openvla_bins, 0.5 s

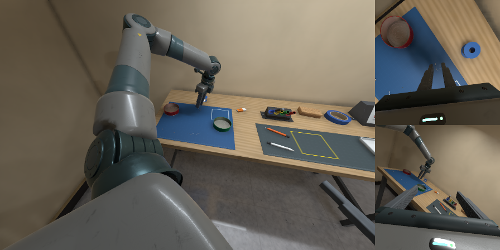R 375 110 272, -22 -63 75, 90 -43 -10, 128. L 76 -133 811, -17 61 78, 61 -55 57, 27. Camera 513, 0 -72 -70

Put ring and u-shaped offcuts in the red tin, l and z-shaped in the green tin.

128 128 128 128 128 128 255 127 135 135 153 105 151 53
